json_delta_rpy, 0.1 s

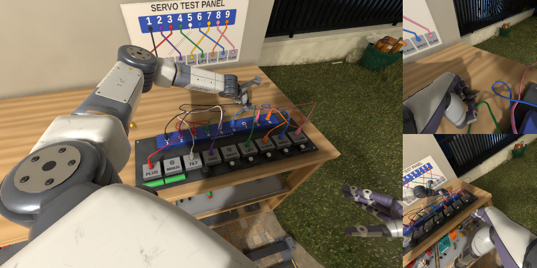R 425 -143 106, -21 82 -53, 98 15 -15, 96, tips 15 -12 123, 21 106 124, 4 106 125, -13 107 122, -28 104 102. L 723 276 -4, 24 -41 -88, -87 -50 0, 10, tips 18 -29 106, 18 -64 108, 6 -43 74, -10 -40 66, -21 -40 59. Base. Head 40 50. Camera 108 49 524, 49 41 -77, 64 -77 0

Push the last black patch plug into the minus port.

{"left": {"grip": 0.03}}
